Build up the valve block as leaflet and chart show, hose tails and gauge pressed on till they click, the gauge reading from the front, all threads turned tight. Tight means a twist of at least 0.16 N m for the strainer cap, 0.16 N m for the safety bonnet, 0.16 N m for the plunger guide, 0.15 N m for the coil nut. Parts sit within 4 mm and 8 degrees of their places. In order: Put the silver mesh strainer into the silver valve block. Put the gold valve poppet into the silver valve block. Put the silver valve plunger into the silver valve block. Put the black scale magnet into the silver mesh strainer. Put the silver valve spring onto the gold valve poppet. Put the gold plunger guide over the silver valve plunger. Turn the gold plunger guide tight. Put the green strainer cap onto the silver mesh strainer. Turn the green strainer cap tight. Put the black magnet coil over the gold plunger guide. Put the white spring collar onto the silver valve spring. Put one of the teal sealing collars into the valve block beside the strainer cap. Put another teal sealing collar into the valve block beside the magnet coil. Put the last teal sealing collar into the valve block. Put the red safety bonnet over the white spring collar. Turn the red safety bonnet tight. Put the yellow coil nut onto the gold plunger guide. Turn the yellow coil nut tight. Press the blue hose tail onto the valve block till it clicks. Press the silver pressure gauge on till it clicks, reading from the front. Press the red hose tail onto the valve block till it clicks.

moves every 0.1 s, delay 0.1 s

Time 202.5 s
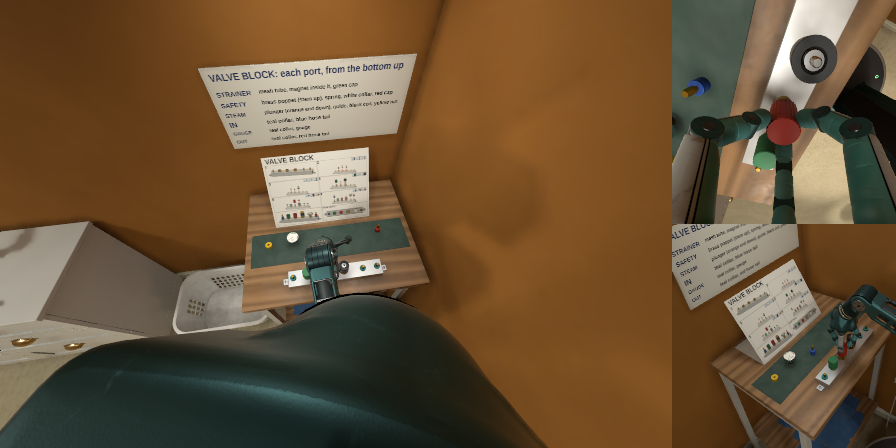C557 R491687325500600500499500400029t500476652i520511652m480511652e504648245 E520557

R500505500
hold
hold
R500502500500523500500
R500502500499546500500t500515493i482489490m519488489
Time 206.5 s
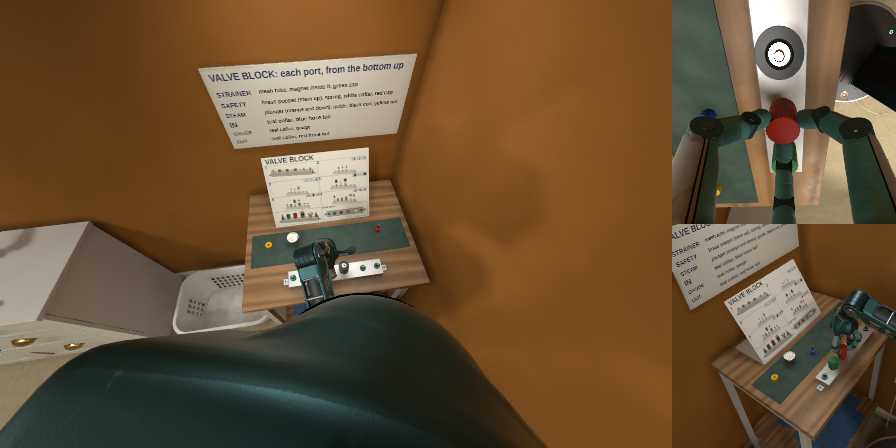C557 R491689325500600500450499413028t500476652i519511651m481511652e503647249 E520557

R500499501500560499500t500499500i501500500m499500500
R500499500500539499500t500498500i501501500m499501500
R500500500500513500500t500498500i502501500m499501500
R500500500499480500500t500498500m498501500
R501500500499454500500t500497500i502501500m498501500
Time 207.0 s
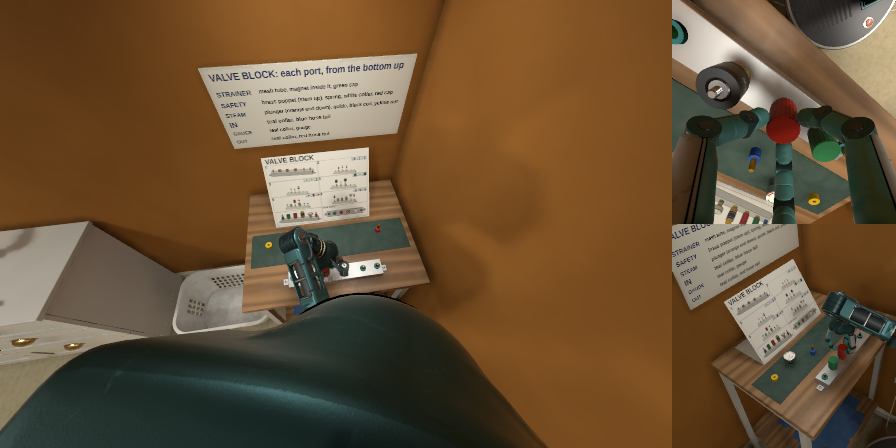C557 R491688325500600500404500474033t500474652i521512652m479512652e498646260 E520557

R501500499500441500500t500499500
R500500499500439501500t500501501i500500501m501499501
R500500500500438501500t500504501i497498501m504498501
R500500501501441501500t500504500m504498500
R500500501502461501500t500501499i499499499m502499499
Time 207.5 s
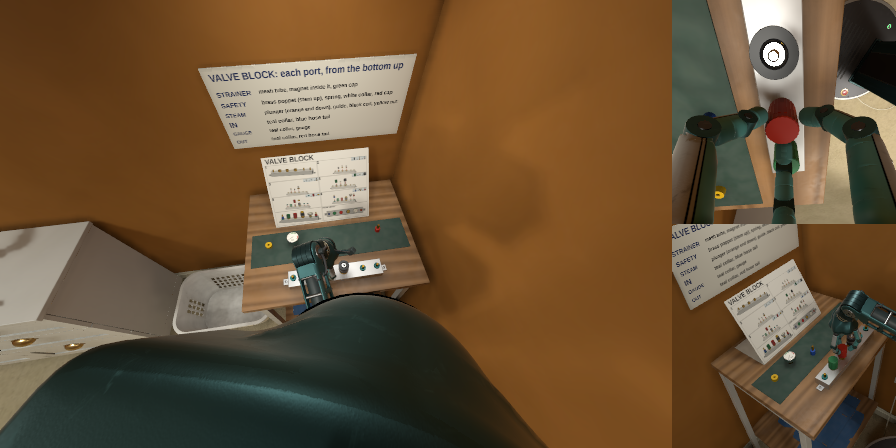C557 R491689325500600498455499411036t500473652i523513652m478513653e503647248 E520557

R500499500502487501500t500507497i492495496m510494495
R500499500501520500500t500514494i483490490m518490490
R500500500500545500500
R500500500500558500500t500514494i484491491m518490490
R500499500500561500500t500512495i486492493m515491492
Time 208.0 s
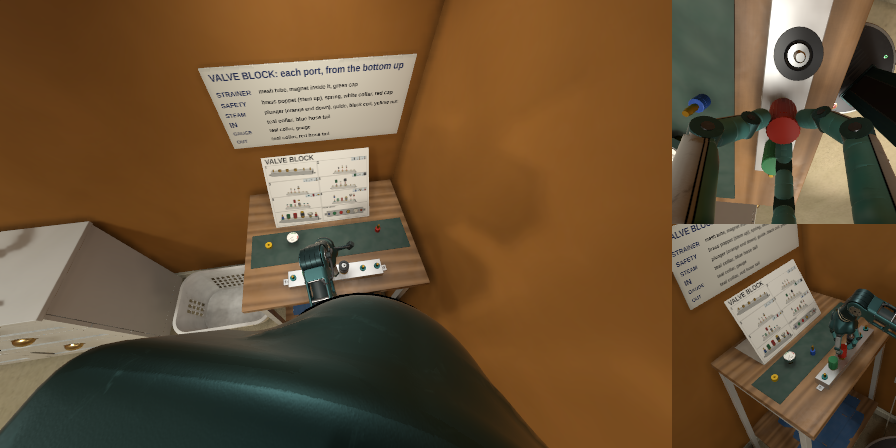C557 R491689325500600500469500405029t500476652i519511651m481511652e504648247 E520557

R500499500500562500500t500504499i495497498m506497498
R500499500500559499500t500499500i501500500m499500500
R501499500500540499500t500499500i501501500
Rt500498500i501501500m499501500
R500499500499503500500t500498500i502501500m498501500
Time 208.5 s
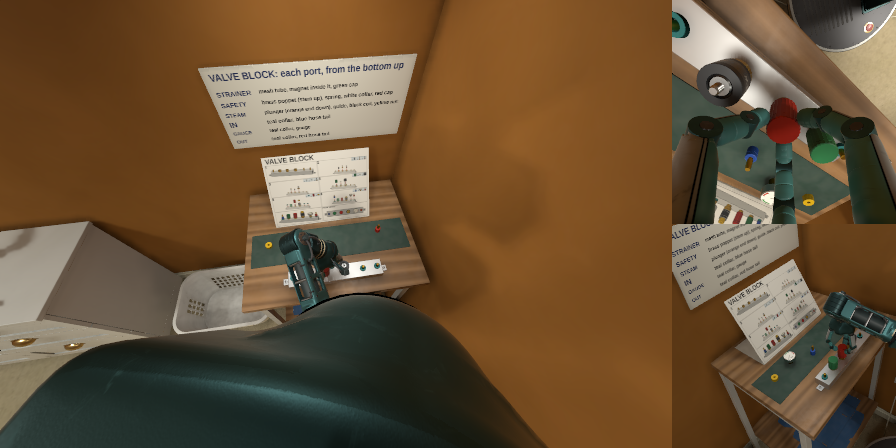C557 R491689325500600500404500473033t500475652i521512652m479512652e498646260 E520557

Rt500497500i502501500m498501500
R500500500t500499500
Rt500499500i502501500m497502500
Rt500499500i502501500
R500500500500489500500i502501500
